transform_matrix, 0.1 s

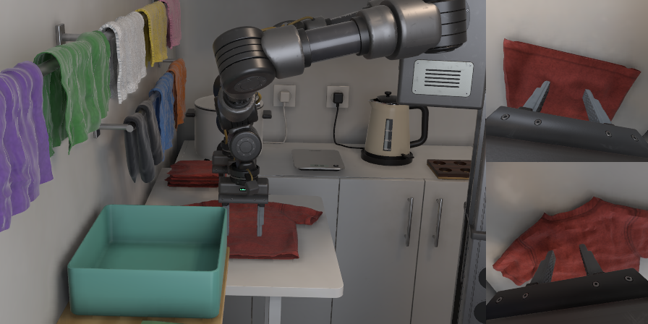R 523 27 43, 1 0 -100, -98 -21 -1, 47. L 451 225 44, 0 0 -100, 98 21 0, 64. Base. Camera 136 1589 645, 22 -93 -30, -97 -23 1
right matrix: 0.210 -0.978 0.006 0.523 -0.978 -0.210 0.003 0.027 -0.002 -0.007 -1.000 0.043; gripper: 0.047
left matrix: -0.207 0.978 0.001 0.451 0.978 0.207 -0.002 0.225 -0.002 0.000 -1.000 0.044; gripper: 0.064
base: 0.000 0.000 0.000

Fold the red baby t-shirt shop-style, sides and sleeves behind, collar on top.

right matrix: 0.203 -0.979 0.005 0.476 -0.979 -0.203 0.004 0.020 -0.003 -0.006 -1.000 0.046; gripper: 0.043
left matrix: -0.207 0.978 -0.002 0.424 0.978 0.207 -0.002 0.229 -0.001 -0.002 -1.000 0.047; gripper: 0.057
base: 0.000 0.000 0.001
